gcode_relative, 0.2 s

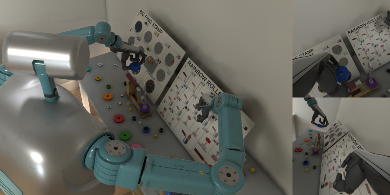R 520 -230 1003, -18 26 -95, 82 57 0, 12, tips 17 28 106, 17 67 107, 6 43 74. L 556 135 1005, -9 -29 -95, -96 29 0, 27, tips 17 -19 106, 16 -75 108, 6 -45 63. Base. Camera -254 -628 1975, 53 45 -72, 66 -75 1

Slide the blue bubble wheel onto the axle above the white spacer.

T2 G91 G1 X-16.4 Y-40.9 Z4.3 A-0.2 B0.2 C-1.6 S11.6
